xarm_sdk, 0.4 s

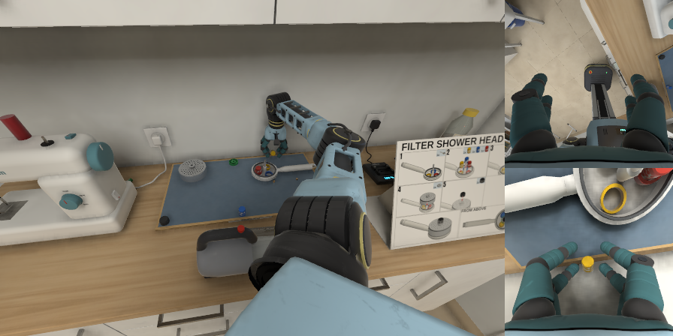R 310 -734 46, 4 -8 -100, 91 41 1, 31, tips 19 -23 131, 19 24 131, -19 24 131, -19 -23 131. L 518 147 431, 0 0 -100, 0 -100 0, 112, tips 19 66 131, 19 -66 131, -19 -66 131, -19 66 131. Base. Head -64 40. Camera 90 -79 532, 34 -69 -64, -90 -44 0
right.set_servo_cartesian([310.5, -734.3, 45.9, 179.6, 5.3, 114.2])
right.set_gripper_position(233)
right.move_thumb(18.6, -23.1, 131.0)
right.move_index(18.6, 23.7, 131.0)
right.move_middle(-18.6, 23.6, 131.2)
right.move_ring(-18.6, -23.4, 130.9)
left.set_servo_cartesian([518.1, 146.6, 431.1, -179.9, 0.1, 0.0])
left.set_gripper_position(850)
left.move_thumb(18.6, 66.1, 131.1)
left.move_index(18.6, -66.1, 131.0)
left.move_middle(-18.6, -66.1, 131.0)
left.move_ring(-18.6, 66.1, 131.0)
base.move(0.0, 0.0, 0.0)
head.move(-64.0, 39.8)

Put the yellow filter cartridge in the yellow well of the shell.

right.set_servo_cartesian([311.5, -738.1, 26.4, 179.8, 5.6, 115.3])
right.set_gripper_position(159)
right.move_thumb(18.6, -18.1, 131.0)
right.move_index(18.6, 18.7, 131.0)
right.move_middle(-18.6, 18.6, 131.2)
right.move_ring(-18.6, -18.4, 130.9)
left.set_servo_cartesian([518.3, 146.8, 430.9, -180.0, 0.0, 0.0])
base.move(0.1, -0.1, 0.0)
head.move(-63.9, 39.8)
